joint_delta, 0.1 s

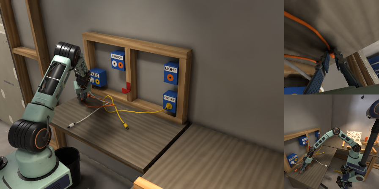R joints -22 49 20 85 11 19 -44, 560 471 26, 23 51 -83, -91 40 0, 17. Torso joints 298. Camera -233 -777 776, 66 60 -45, 66 -75 -1

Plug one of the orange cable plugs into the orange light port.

R500500500500500501500483
